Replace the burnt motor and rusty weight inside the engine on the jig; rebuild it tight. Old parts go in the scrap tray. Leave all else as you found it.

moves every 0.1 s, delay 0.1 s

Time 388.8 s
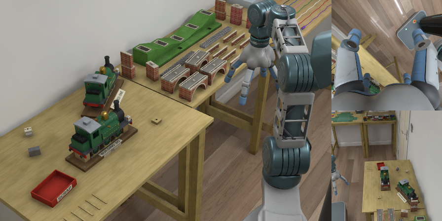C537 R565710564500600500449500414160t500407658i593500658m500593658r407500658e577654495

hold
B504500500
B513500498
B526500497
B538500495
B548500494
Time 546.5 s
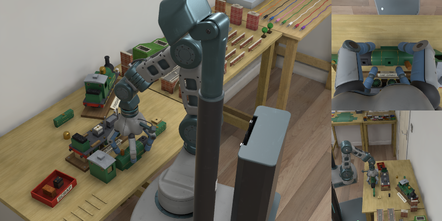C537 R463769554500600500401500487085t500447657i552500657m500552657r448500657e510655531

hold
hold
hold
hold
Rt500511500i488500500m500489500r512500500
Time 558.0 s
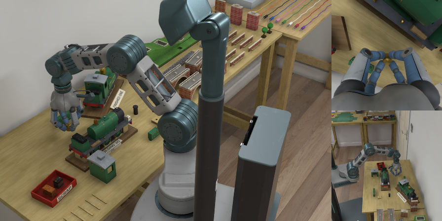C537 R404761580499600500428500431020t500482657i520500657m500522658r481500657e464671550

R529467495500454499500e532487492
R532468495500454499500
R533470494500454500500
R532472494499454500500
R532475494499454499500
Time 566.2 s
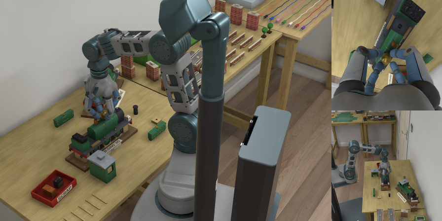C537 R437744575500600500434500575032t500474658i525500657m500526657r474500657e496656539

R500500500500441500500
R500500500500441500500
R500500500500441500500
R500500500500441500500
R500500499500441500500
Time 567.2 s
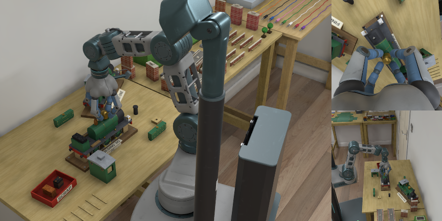C537 R438744575500600499471499404032t500474658i525500657m500526657r474500657e497657540

R500499500501441500500
R500500500500441500500
R500501499500449500500
R500500500500471500500
hold
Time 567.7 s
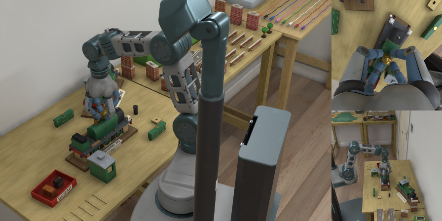C537 R438744575500600499562499422032t500474658i525500657m500526657r474500657e497657540

hold
Rt500504500i497500500m500497500r503500500
R500500500500502500500t500506500i495500500m500495500r505500500
R500500500500505500500t500506499m500495500
R500500500500508500500t500506499i495500500m500495500r505500500
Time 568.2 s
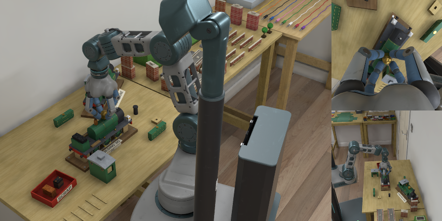C537 R437744575500600500563499422025t500479658i522500657m500522657r477500657e496657540

R500500500500516500500t500501500i501500500m500499500r505500500
R500500499500526500500t500502499i497500499m500497499r502500499
R500500499500540500500t500506497i491500496m500491496r507500496e502502500
R500500500500552500500t500510495i485500493m500485493r512500493
R501500500500558500500t500511495i484500492m500484492r514500493
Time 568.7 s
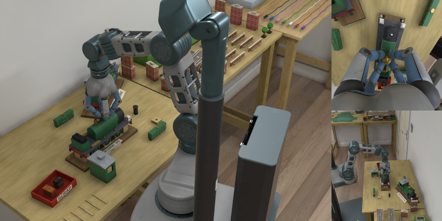C537 R437744575500600500520500402021t500480658i521500657m500521658r480500657e497657540

R500500500500559500500
R500500500500560500500
R500500500500560500500
R500500500500559500500
R500500500500559500500
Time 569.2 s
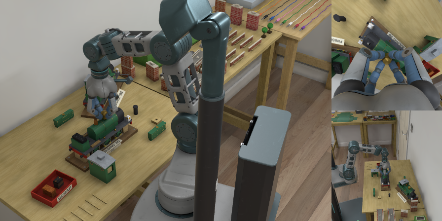C537 R438744575500600500424500435020t500481657i520500657m500520657r480500657e497657539

R500500500500560500500e500501501
R499500500500560500500
R500500500500559500500
R499500500500559500500
R499500500500559500500
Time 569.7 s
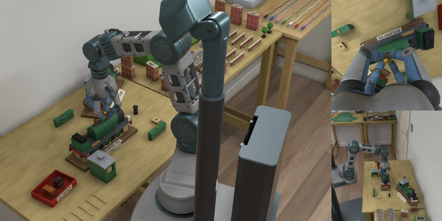C537 R438744575500600500406500534020t500481657i520500657m500520657r480500657e496657539

R500500500500560501500
R500500500500560501500
R500500500500559500500
R499500500500559500500e500502501
R500500500500559500500
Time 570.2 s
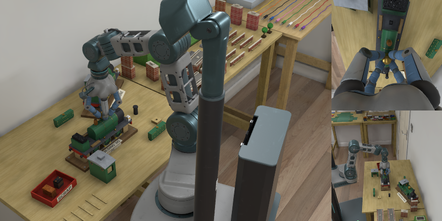C537 R438744575500600500484500599020t500481657i520500657m500520657r480500657e496656539

R500500500500559501500
R500500501500560500500
R500500500500560500500
R500500500500560500500
R500500500500559500500
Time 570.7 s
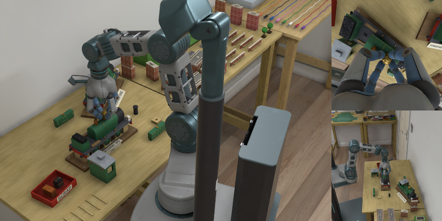C537 R438745575501600500579500562020t500481657i520500657m500520657r480500657e495656539

R500500500500559500500
R500500500500559500500
R500500500500556500500e501500500
R500500500500536500500
R500500500500514500500
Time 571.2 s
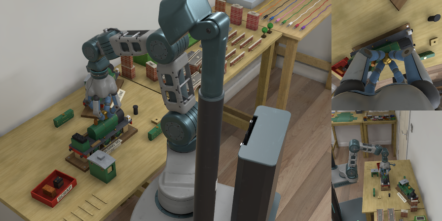C537 R437745575500600500594500466020t500481657i520500657m500520657r480500657e494655538

R500500500
hold
hold
R500500500500497500500t500505498i493500497m500492497r507500497
R500500500500493500500t500501500i501500500m500501500r500500501
R500500500500482500500t500498500i502500500m500502500r498500500
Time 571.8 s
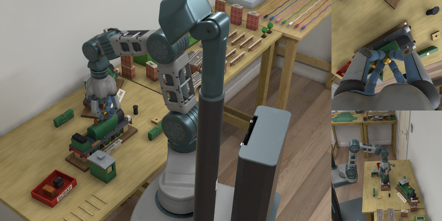C537 R437745575500600499593500462021t500480657i520500657m500520657r480500657e494655538

R500500500500470500500t500496500i504500500m500504500r496500500
R500499500500457500500
R500499500500447500500i501500500
R500499500500442500500t500498500i501500500
R500500500500441500500r499500500
